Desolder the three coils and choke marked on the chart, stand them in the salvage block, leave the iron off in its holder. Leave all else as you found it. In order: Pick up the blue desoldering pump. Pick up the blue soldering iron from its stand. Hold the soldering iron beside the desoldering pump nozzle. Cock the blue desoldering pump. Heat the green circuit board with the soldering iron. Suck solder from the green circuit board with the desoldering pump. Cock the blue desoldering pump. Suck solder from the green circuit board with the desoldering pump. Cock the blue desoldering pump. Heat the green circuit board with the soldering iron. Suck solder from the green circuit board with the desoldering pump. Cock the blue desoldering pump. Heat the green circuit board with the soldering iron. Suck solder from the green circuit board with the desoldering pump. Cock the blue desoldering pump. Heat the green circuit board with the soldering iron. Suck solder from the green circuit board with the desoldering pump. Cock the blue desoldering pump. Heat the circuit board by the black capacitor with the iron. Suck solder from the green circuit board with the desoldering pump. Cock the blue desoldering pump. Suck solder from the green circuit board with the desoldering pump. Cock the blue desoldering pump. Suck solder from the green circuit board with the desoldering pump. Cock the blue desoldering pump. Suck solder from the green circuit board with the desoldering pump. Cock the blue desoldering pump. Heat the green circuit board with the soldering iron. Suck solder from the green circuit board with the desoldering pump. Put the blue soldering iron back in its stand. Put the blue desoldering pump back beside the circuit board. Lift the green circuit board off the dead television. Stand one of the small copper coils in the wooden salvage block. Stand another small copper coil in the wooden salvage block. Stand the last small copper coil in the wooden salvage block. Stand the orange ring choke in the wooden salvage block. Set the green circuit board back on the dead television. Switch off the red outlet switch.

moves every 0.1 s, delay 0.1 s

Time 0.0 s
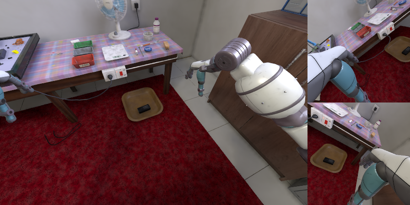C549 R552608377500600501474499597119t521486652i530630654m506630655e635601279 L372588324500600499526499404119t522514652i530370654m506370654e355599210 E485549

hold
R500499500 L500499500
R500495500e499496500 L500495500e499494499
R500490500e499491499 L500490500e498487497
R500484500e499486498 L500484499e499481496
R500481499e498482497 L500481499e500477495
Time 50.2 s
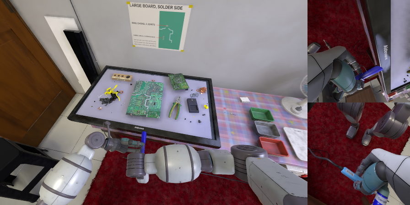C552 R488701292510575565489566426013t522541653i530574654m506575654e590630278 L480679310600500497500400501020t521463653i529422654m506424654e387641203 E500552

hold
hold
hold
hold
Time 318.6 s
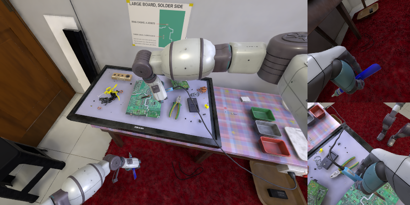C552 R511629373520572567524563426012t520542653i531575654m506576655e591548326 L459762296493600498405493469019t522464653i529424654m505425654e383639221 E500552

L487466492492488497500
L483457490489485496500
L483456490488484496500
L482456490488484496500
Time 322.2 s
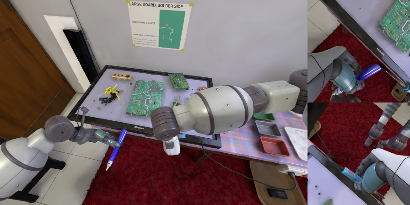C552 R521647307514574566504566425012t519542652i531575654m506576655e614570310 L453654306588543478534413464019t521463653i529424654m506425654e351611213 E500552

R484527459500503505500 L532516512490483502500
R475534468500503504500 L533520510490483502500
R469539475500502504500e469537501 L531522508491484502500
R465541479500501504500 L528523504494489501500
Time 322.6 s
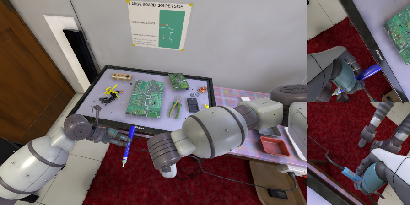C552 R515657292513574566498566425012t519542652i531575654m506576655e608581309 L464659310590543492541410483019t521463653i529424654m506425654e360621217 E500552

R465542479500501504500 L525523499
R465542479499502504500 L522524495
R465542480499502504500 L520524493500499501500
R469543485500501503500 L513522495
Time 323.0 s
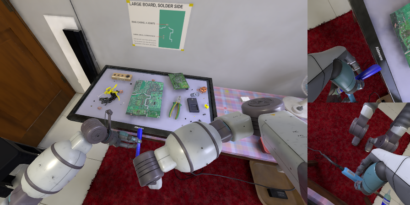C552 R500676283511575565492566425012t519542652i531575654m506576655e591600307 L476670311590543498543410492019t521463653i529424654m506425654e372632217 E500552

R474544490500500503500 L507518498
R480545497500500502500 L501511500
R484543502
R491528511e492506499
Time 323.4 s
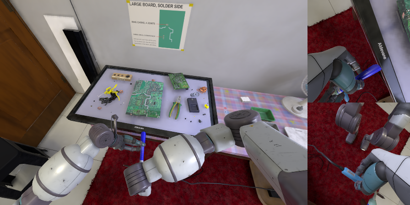C552 R489694280511575565489566426012t519542652i531575654m506576655e582611303 L479676310590544498544410493019t521463653i529424654m506425654e374633216 E500552

R497511520
R501501526
R501500525
R501500516
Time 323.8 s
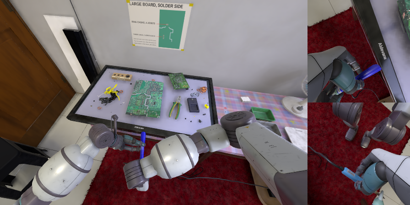C552 R488699286510575565489566426012t519542652i531575654m506576655e581609304 L479676310590544499544410493019t521463653i529424654m506425654e374633216 E500552

Lt501489497m500507497
hold
hold
hold
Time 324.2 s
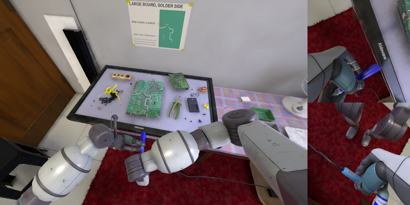C552 R488699290510575565489566425012t519542652i531575654m506576655e582608305 L479676310590544499544410493019t521463653i529424654m505425654e374633216 E500552

R500500511 L500503504499500498500
R501500521t504529489m501488495 L500506508498500497500
R501500524 L499505509497500496500
R500500519 L500502507497500496500
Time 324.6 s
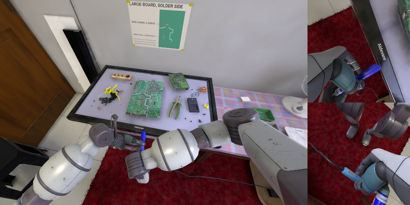C552 R488699294510575565489566426012t519542652i531575654m506576655e583606306 L479677311591542498542409494019t522463653i529424654m505425654e375634217 E500552

R500499514 L500501506
R500499512 L500500507
R501500515 L500499510499500500500
R500501518 L500499513
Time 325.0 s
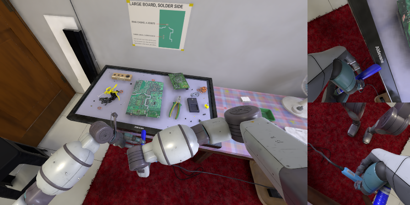C552 R488699300509575566490566426013t520542653i531575654m506576655e583604308 L479677315592539497539408496019t522463653i529424654m505425654e376635220 E500552

R501501521 L500499516
R501500522 L501499516
R501500523 L501499516
R501501522e501491506 L501499514
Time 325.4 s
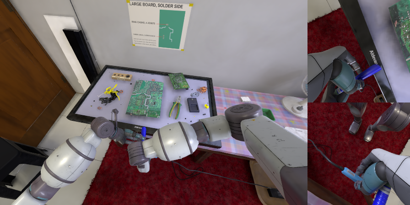C552 R488699307509574567490568427013t520542653i531575654m506576655e584602309 L479677321592539497539408497018t521463653i529424654m505425654e378636225 E500552

R501502520 L501499512
R502501518t505529489 L501499509500499500500
R502501515
hold
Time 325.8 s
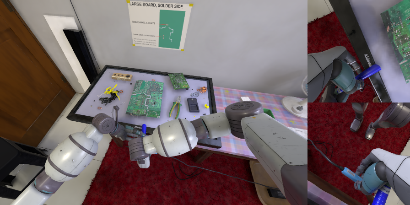C552 R488699311509573568490569428013t520542653i531575654m506576655e584601310 L479677324592539497539408497018t521462653i529423654m505424654e379636227 E500552

R501502511
hold
R502502510
hold
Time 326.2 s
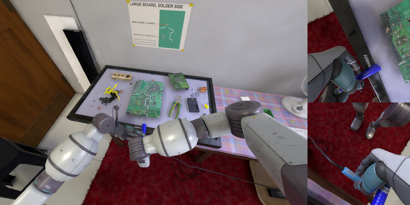C552 R488699312508572569491570429013t520542653i531575654m506576655e583601310 L479677325592539497539408497018t521462653i529423654m505424654e380636228 E500552

hold
hold
Lt500495499i500503499m501505498
Lt500499500i500501500m500501500
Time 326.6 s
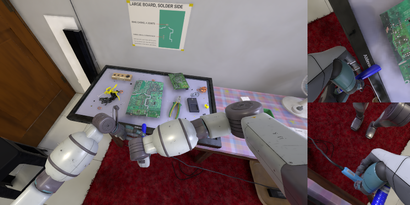C552 R488699312508572569491570429013t520542653i531575654m506576655e583601310 L479677325592539497539408497018t521462653i529423654m505424654e380636228 E500552

Lt500501500i500499500m500499500
hold
Lt500501500i500499500m500500499
Lt500502500m500499500
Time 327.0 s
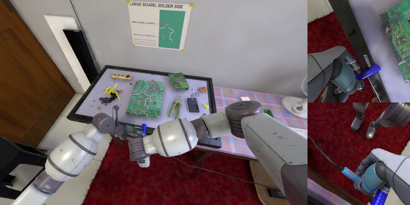C552 R488699312508572569491570429013t520542653i531575654m506576655e583601310 L479677325592539497539408497021t521463653i529421655m505422655e380636228 E500552

Lt500505500i500496500m500496500
L500501501t500506500i500493500m500492500
Li500493500m500492500
Li500497500m500497500
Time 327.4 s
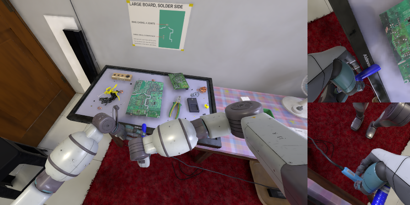C552 R488699312508572569491570429013t520542653i531575654m506576655e583601310 L479677325592539497539408497033t521469653i529416655m505416654e380636228 E500552

L500502500500500497500
L500504499499500490500
L499506499499500484500
L498506499499500481500
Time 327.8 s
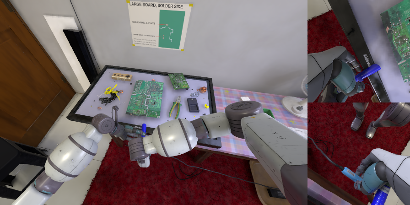C552 R488699312508572569491570429013t520542653i531575654m506576655e583601310 L479677325595531497531405498035t521470653i529414655m505414654e380637224 E500552

L499506499499499480500
L499507499498499480500
L499506499499499484500
hold
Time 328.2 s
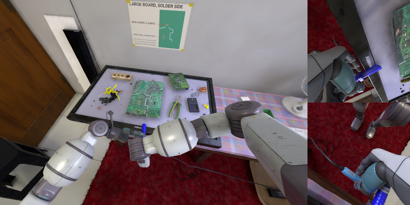C552 R488699312508572569491570429013t520542653i531575654m506576655e583601310 L479678324600504497504400500035t521470653i529414655m505414654e383639218 E500552

L500501501500500497500
hold
hold
hold
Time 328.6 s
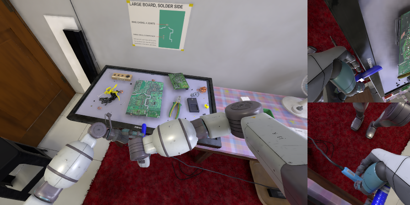C552 R488699312508572569491570429013t520542653i531575654m506576655e583601310 L479679324600500497500400499035t521470653i529414655m505414654e384640218 E500552

hold
hold
hold
L501501501
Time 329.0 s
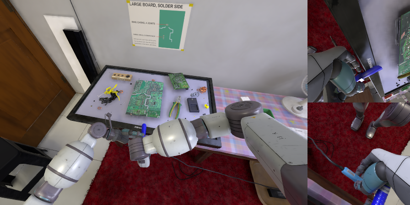C552 R488699312508572569491570429013t520542653i531575654m506576655e583601310 L479678324600500497500400499035t521470653i529414655m505414654e384640217 E500552

hold
hold
hold
L499502500t501497501i501503500m501503500
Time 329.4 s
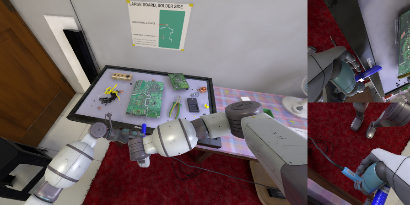C552 R488699312508572569491570429013t520542653i531575654m506576655e583601310 L479679324600500497500400499035t521470653i529414655m505414654e384640218 E500552

Lt501496501i501505500m501505500
L499502500t501495500i500505500m500505500
Lt500495500i500505500m500505500
Lt500495500i500505500m500505500
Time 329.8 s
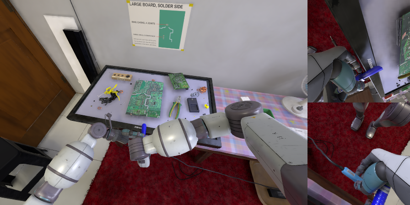C552 R488699312508572569491570429013t520542653i531575654m506576655e583601310 L479679324600500497500400499026t521466653i530419655m506419654e384640217 E500552

Lt500501500i500500499m500505500
Li500499499m500505500
Lm500505500
Lt500494499i500503500m500500499
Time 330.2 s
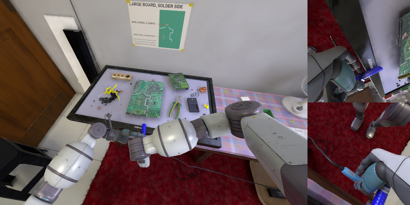C552 R488699312508572569491570429013t520542653i531575654m506576655e583601310 L479679324600500497500400499024t521466654i530419654m506424655e384640217 E500552

R502501505 L500500500t500493499i500504500m500500499
R501501495 L500500499
R501502485 L500501499m500502499
R501502476 L500501499t501495499
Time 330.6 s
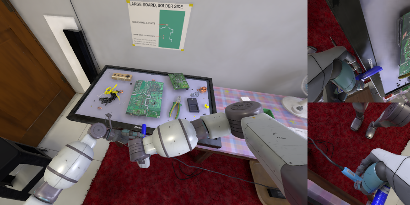C552 R488699310509572568490569428013t520542653i531575654m506576655e583602309 L479679323600500497500400499022t521464653i530420655m506424654e383639217 E500552

R500500467 L501499499
R499499460 L500497499
R503493460 L499490500
R511483464e508500496 L496477501
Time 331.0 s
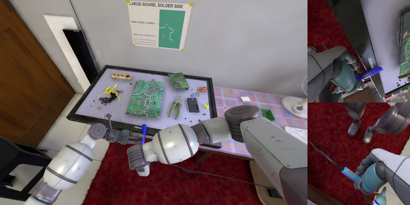C552 R488699296510575565489566426013t520542653i531575654m506576655e584606306 L479678322600500497500400499022t521464653i530420655m506424654e383639216 E500552

R519470477500499499500 L494467503501500500500
R526460493499498497500 L492465505503500500500
R529454506499498495500 L491468508507500500500
R530452513500498495500 L491470513513499500500
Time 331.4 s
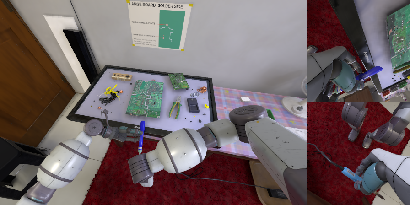C552 R496687289510575565492566425013t520542653i531575654m506576655e591599308 L476667324600500498500400497022t521464653i530420655m506424654e378636217 E500552

R530452514500497494500 L490473517518499500500
R530451514500497494500 L489474518521499500500
R530451515500497494500 L489474519521499500500
R529453516500497494500e521460508 L489474519520498500500
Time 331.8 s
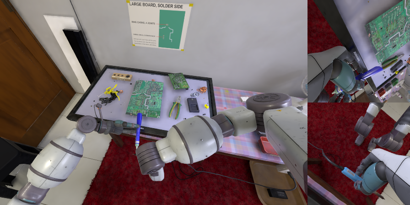C552 R508667293512575565500566425013t520542653i531575654m506576655e602585311 L472656331600502499501404472022t521464653i530420655m506424654e377635215 E500552

R525458522500497494500e518461508 L489474520520498500500
R519464530500498495500e514464506 L490475520520498500500
R511473540500498495500e509469507 L490478522521498500500
R504481549500498495500e501474508 L491481524521498500500t502495499m500501500
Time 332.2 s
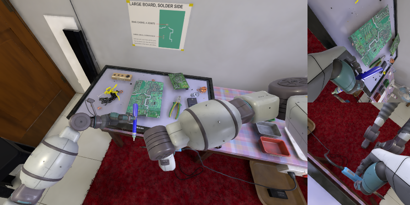C552 R518651303514574565507565424012t520542653i531575654m506576655e608570314 L468645339600502501503416446022t521464653i530420655m506424654e377636215 E500552

R500487555500498495500e496478509 L493485527520498500500
R498489558501498496500e494479509 L494487530520498500500
R498490558501498497500e492481509 L496490532520498500500
R497491557500498497500e490484509 L496492534520498500500
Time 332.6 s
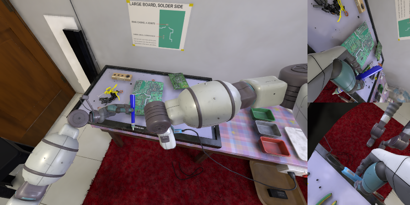C552 R518646325517574566513564425012t521542653i531575654m506576655e607562317 L465639350600503503504435425022t522464653i530420655m506424655e382639219 E500552

R497490558500498496500e488485510 L498494534520498500500
R497490558500498496500e486486510 L497494535520498500500
R497490558501497496500e485487510 L498496535520498500500
R497491557501497497500e483488510 L498495536521498500500
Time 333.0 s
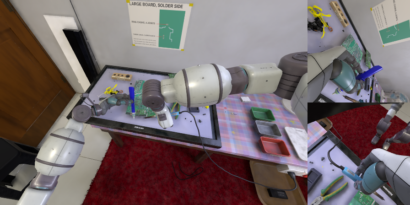C552 R517642348519573565518563424012t521542653i531575654m506576655e601556321 L464636364600502505506458409022t522464653i530420655m506424655e391643226 E500552

R496493555501498497500e481490510 L498495535521497501500
R493495552501498497500e476493511 L497495535520497501500
R487502542 L497497533519498500500
R482509530 L498500529517498500500
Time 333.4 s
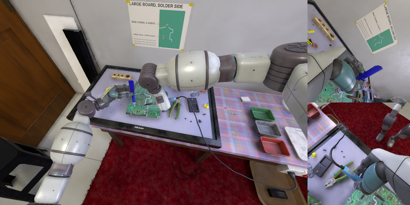C552 R515639370520572566523562425012t521542653i531575654m506575655e592553325 L463635379600501508508486401022t522464653i530420655m506424655e404647237 E500552

R478515521501499500500 L499507521512499500500
R476518517 L499515511506499500500
R479515512 L499516503
R488508506 L500510499
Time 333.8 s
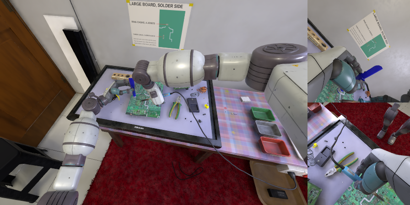C552 R506645379520572566524562425012t521542653i531575654m506575655e581558328 L462638386600500509509500400022t522464653i530420655m506424655e412648242 E500552

hold
hold
hold
hold
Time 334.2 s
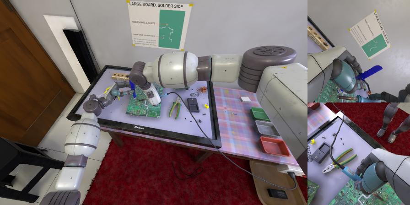C552 R504646380520572566524562425012t521542653i531575654m506575655e580558328 L463640386600500509509500400022t522464653i530420655m506424655e412648242 E500552

Rt502529488m500490495
hold
L499499500
hold
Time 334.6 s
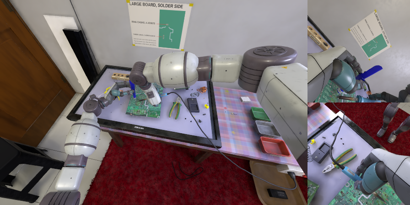C552 R504646380520572567524562426012t521542653i531575654m506575654e581558328 L463640386600500509509500400022t522464653i530420655m506424655e412648242 E500552

hold
hold
R496502504500499500500
R492505508 L501501500501500500500
